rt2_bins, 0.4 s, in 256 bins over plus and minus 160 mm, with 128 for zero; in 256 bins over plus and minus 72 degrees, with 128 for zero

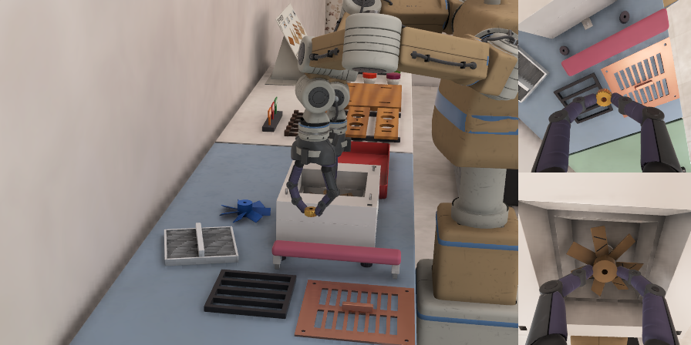R 344 -4 876, 0 0 -100, 0 -100 0, 32, tips 0 -24 145, 0 24 146. L 362 291 954, 0 0 -100, -92 39 0, 17, tips 0 16 144, 0 -17 146. Base. Camera 219 1773 1576, 16 -93 -35, -99 -17 0

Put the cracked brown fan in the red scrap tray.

0 128 128 173 128 128 128 221 128 128 128 128 128 128 128 128 128 128 128 128 251 128 128 128 128 128 128 128 128 128
